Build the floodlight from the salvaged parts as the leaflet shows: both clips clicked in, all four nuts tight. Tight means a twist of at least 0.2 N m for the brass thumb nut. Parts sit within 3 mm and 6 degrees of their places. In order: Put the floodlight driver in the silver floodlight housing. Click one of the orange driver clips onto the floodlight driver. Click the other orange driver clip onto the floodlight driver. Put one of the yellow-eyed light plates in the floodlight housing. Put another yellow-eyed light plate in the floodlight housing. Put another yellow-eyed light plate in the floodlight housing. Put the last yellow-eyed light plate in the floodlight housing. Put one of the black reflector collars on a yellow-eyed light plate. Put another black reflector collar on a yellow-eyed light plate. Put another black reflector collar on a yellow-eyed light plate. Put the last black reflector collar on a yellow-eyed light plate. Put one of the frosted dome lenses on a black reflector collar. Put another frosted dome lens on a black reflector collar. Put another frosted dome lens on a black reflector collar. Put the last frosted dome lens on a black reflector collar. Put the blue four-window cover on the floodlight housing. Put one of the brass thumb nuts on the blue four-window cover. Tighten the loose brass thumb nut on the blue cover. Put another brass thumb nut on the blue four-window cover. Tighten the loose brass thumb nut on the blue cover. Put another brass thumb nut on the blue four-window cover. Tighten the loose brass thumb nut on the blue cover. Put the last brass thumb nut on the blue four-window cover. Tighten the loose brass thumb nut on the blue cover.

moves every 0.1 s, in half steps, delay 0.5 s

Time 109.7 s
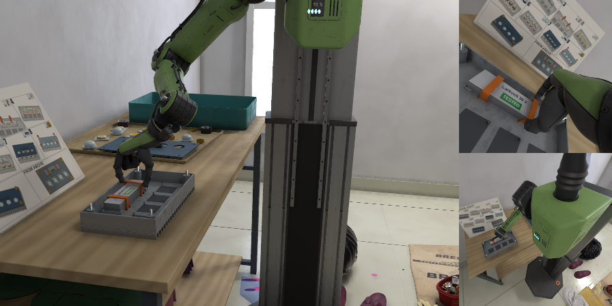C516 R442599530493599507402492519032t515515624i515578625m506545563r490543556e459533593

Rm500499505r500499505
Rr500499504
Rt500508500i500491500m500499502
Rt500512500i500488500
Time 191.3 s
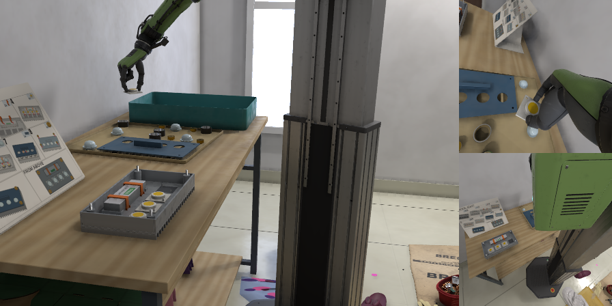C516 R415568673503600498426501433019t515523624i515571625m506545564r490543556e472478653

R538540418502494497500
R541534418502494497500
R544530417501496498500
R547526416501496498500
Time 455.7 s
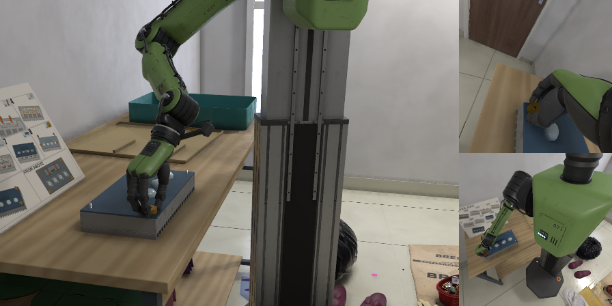C516 R461597481498600497443497418019t516529624i524563625m507564625r490540564e454519567

R499500502501512498500t503531487i498485495m499483493
R498500499504532497500t501524492i498490497m499487495r500501497
R498500499504542497500t501525491i498489496m499486494
R497500501504542497500t503529489i498489496m500485493r500501498
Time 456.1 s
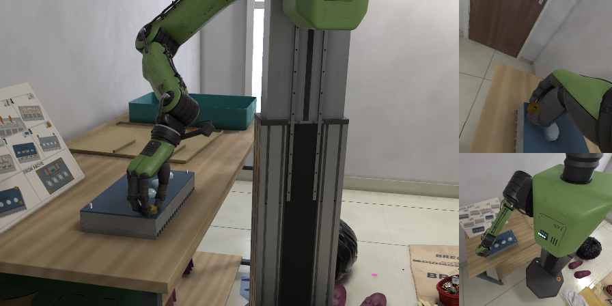C516 R461597481498600497443497418018t516530624i524562625m506564625r490540561e454519567

R497500501504542497500t506532487i497487495m499482492
R497500501502544497500m499483492r500502499
R499500502502534497500t509532486
hold
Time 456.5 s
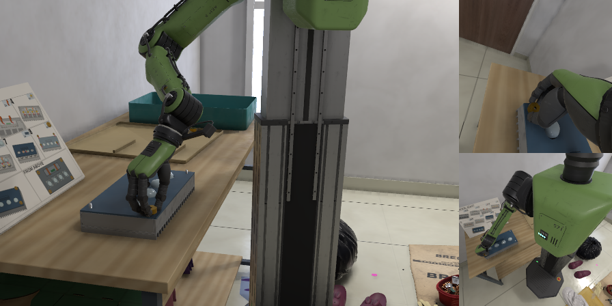C516 R461597480499600499429499430018t513530624i524561625m506564625r490542557e457524566

R498500503
R498500503500502500500t513532487
hold
hold
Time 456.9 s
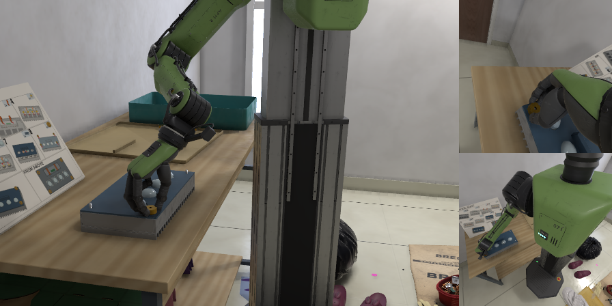C516 R461597480502600500412502453017t509530624i524560624m506564625r490543555e462530562

Rt514532486
hold
hold
hold
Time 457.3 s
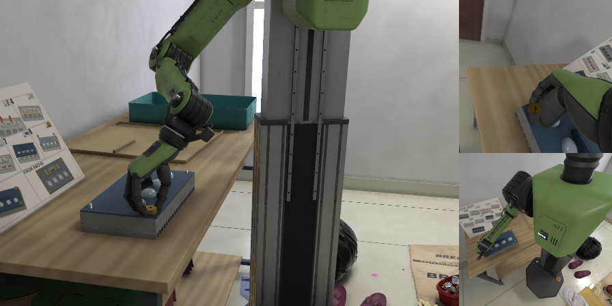C516 R461597480502600500411502454017t510530624i524560624m507564625r490544555e463530562

Rt514533486m499483492
hold
R499500502500492500500
R501500503499476502500t515533485
R501500503498468503500
R502500501498470503500
R503500499499480502500
Rt510532486i497484494
R501500498500498500500
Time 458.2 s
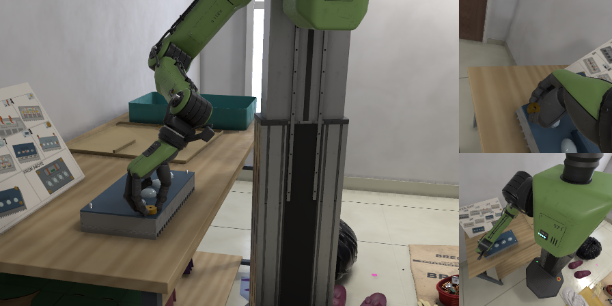C516 R461597481501600500415501447018t513530624i524561625m507563625r490544555e461528563

hold
Rt507531487i497485495m498485493
Rt503515495i499493498m499492497
Rt499500500i501500500m501500500
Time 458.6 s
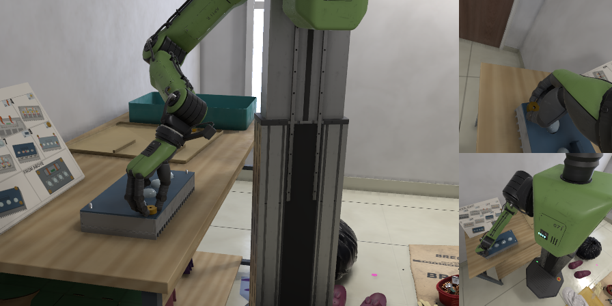C516 R461597481500600500424500435018t517530624i524563625m507563625r490544555e458525565

Rt500498500i500502500m501502500
Rt501498500i500503500m501503500
Rt501497500i499504500m500503500
Rt500494500i500506500m500506500r500499503
Rt499496500i500504500r500499505
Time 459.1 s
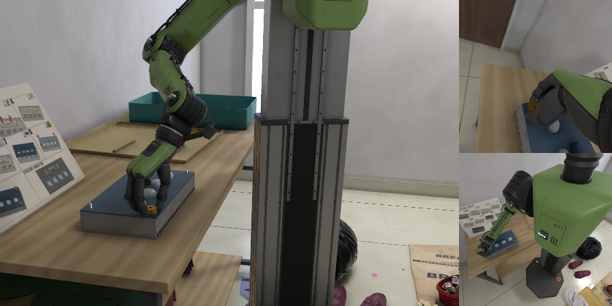C516 R461597481500600500425499434019t517529624i524563625m507563625r490544555e458525565

Rt498498500m499503500r500499505
Rm499500500r500499505
Rr500499505
Rr500498504
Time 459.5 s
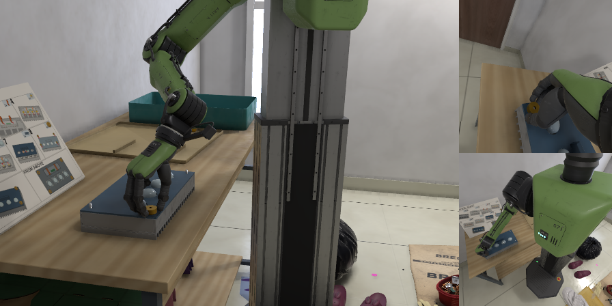C516 R461597481500600500425500434028t517525624i524568625m507568625r490543556e458525565

Rr500499503
hold
hold
R500490500500502500500
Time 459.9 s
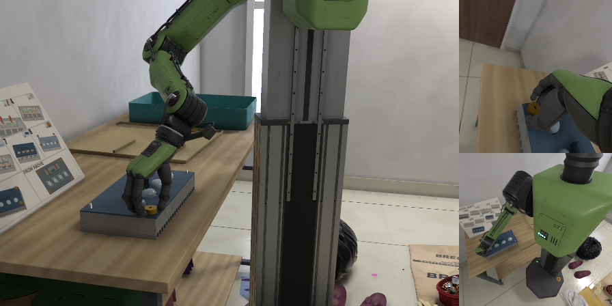C516 R461597481500600500425500434032t516523624i524570625m506570625r490542563e458525565

R500482500499506502500
R499478502499508502500
R501478503499506502500
R501486503
hold
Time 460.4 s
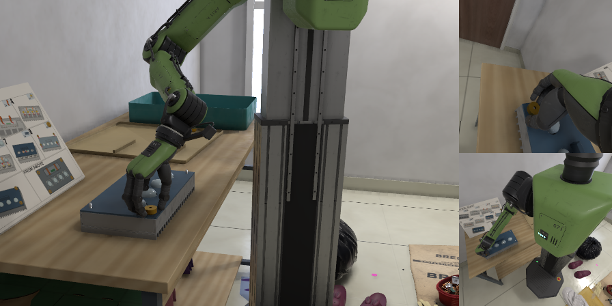C516 R461597481500600500424500435032t516523624i524570625m506570625r490541566e458525565

hold
hold
Ri499502501
Rt499492501i498511502m499492496
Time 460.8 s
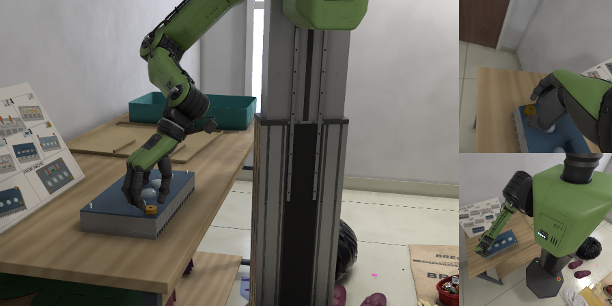C516 R461592481498600499422498438032t516523624i524570625m506570625r490541566e456523565

Rt499480502i496523502m499481479
Rt500472500i496529499m500475460
Rt500473497i494524496m501484459
Ri495513496m501495476
Rt500492498m501498491
Rm500499495
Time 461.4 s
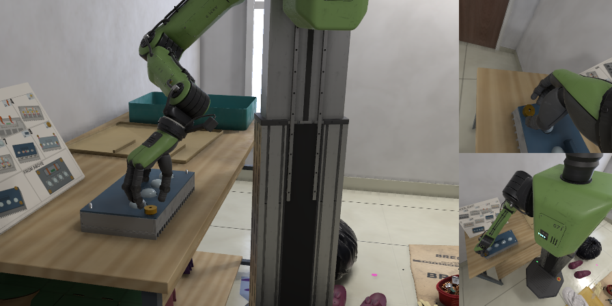C516 R461592481498600499422498438042t515514626i522582628m506560618r490541566e456523565

hold
hold
R500486500499500502500t500508501i500492501
R502472501498500503500t500512501i500488501
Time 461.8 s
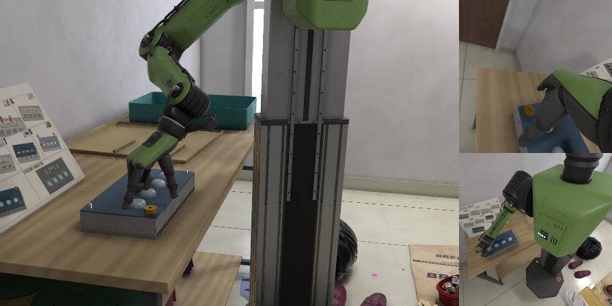C516 R461592481498600499422498438071t515488623i516605624m506544578r490541566e456523565

R503470499498500503500t500513501i500488501
R502476501498500503500t500513500i500493499
R500486500t500513500i500492499
R500494500t500513500i500490499
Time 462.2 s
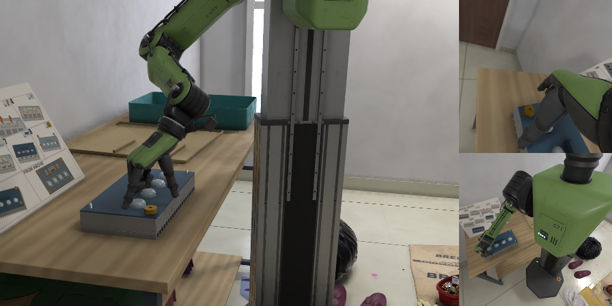C516 R461591481498600499422497438068t515490623i515602625m506543575r490541566e456522564

Rt500512500i500489500
Rt500510500i500488500
Rt500501500i500496500
Rt501512498i501486498m500500498r500500498
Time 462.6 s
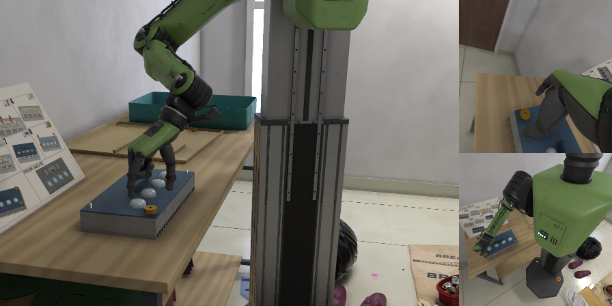C516 R461586481495600497422495438044t515507624i515588626m506543575r490541566e453519564

Rt500502500i500497500m500501500r500499500
Rt500503500 B500500498
Rt500507499i500493499m500500499r500499500 B500500493
Rt501519496i502480495m500500497r500500497 B500500485
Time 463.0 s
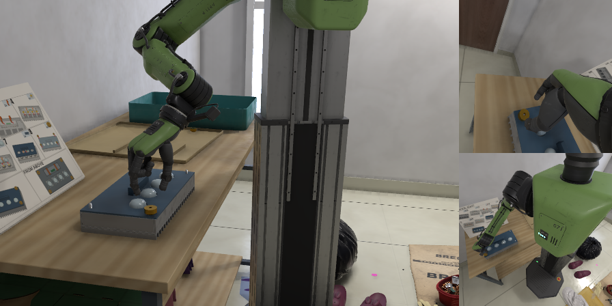C516 R461586481495600497422495438025t515519624i516575625m506543574r490541566e453519564

Rt499498500i499502500m500500501r500501501 B500500477
R499500502t499492502m500500502 B500500469
Rm500500502r500500502 B500500462
R499500502 B500500455
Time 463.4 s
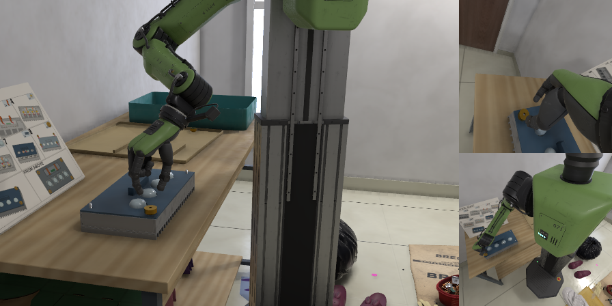C516 R460586482495600497421495439017t515524624i516569625m506544574r490540566e453519565

R499500502500502500500 B500500449
B500500443
B500500438
B500500433
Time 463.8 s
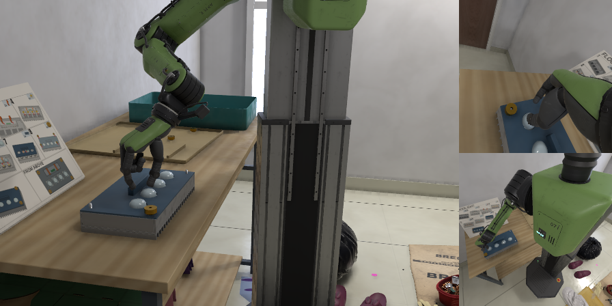C516 R452586491495600498416495446018t515524624i515570625m506544574r490540566e452519574

B500500429
B500500425
B500500421
B500500419
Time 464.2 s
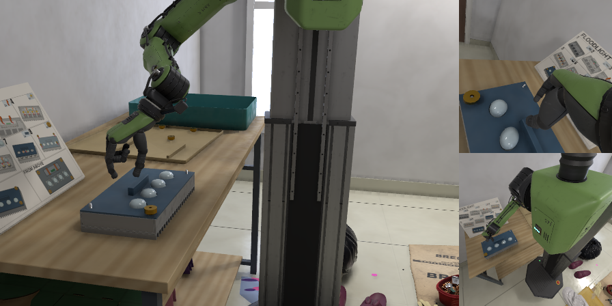C516 R440586510495600499408495461020t515523625i515571625m506544574r490540566e454519592

B500500417
B500500416
B500500415
R501498503 B500500415
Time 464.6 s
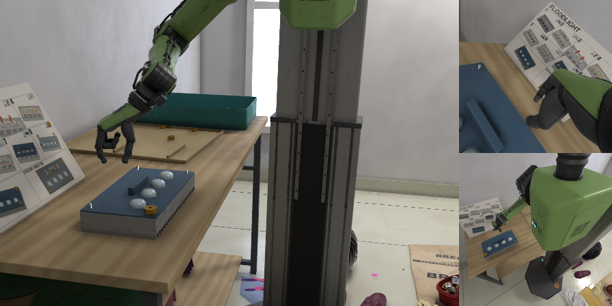C516 R429586538495600500402495483020t515523625i515571625m506544574r490540566e460519614

B500500416
R500500500 B500500418
B500500421
B500500424
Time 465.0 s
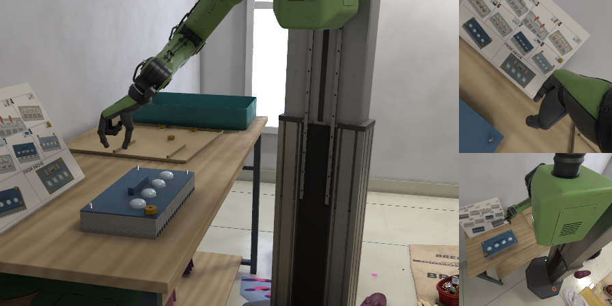C516 R424586571495600501400495508020t515523625i515571625m506544574r490540566e474519638

B500500427
B500500431
B500500436
B500500442
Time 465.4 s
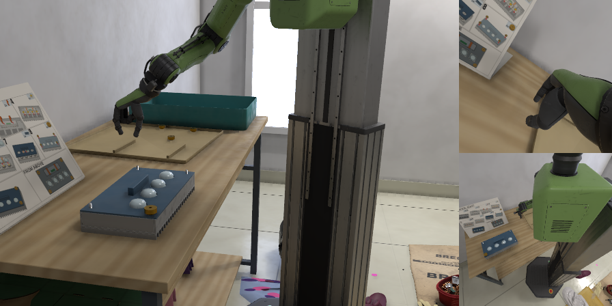C516 R427586605495600502405495532020t515523625i515571625m506544574r490540566e492519657

R499498497 B500500447
B500500454
B500500461
B500500468
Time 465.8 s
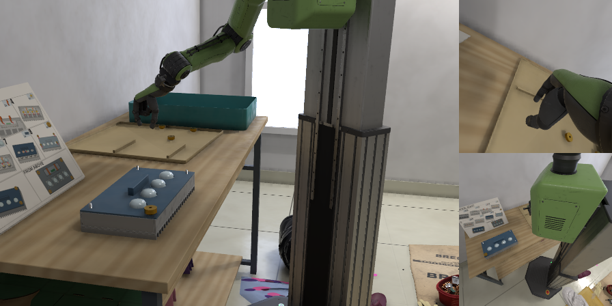C516 R437586631496600503414495551020t515523625i515571625m506544574r490540566e510519669

B500500474
B500500482
R497500496 B500500490
R497500496500498500500
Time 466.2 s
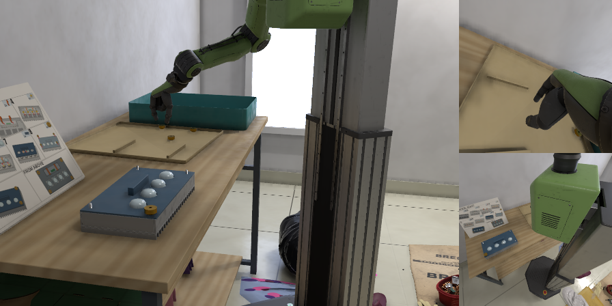C516 R446586648496600504422495563020t515523625i515571625m506544574r490540566e524519674

hold
R502500501500500500500
hold
hold
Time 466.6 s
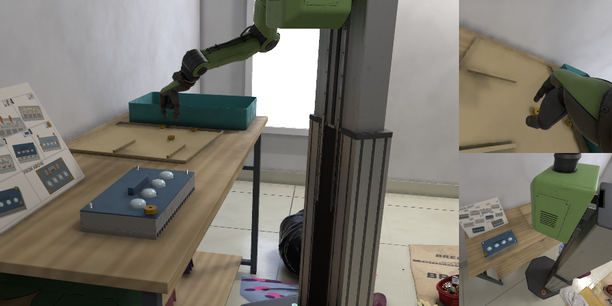C516 R450586654497600504426495567020t515523625i515571625m506544574r490540566e530519676

hold
R503506515502498501500
R507512533502496501500
R510518551502494501500
